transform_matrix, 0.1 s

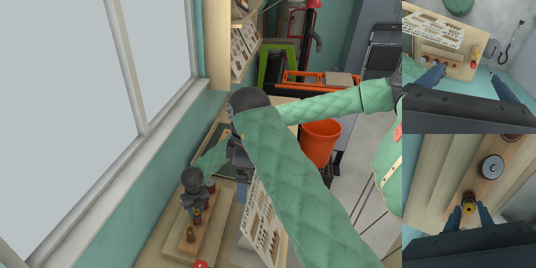R 834 134 148, 0 0 -100, -76 -65 0, 37. L 619 318 583, 0 0 -100, 0 100 0, 110. Base. Camera 581 770 1058, 25 -77 -59, -96 -26 -6
right matrix: 0.647 -0.762 -0.002 0.834 -0.762 -0.647 -0.004 0.134 0.002 0.004 -1.000 0.148; gripper: 0.037
left matrix: -1.000 -0.001 -0.002 0.619 -0.001 1.000 0.001 0.318 0.002 0.001 -1.000 0.583; gripper: 0.110
base: 0.000 0.000 0.000

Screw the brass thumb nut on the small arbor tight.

right matrix: 0.923 -0.385 -0.002 0.834 -0.385 -0.923 -0.005 0.133 0.000 0.005 -1.000 0.148
left matrix: -1.000 -0.001 -0.003 0.619 -0.001 1.000 0.000 0.318 0.003 0.000 -1.000 0.583
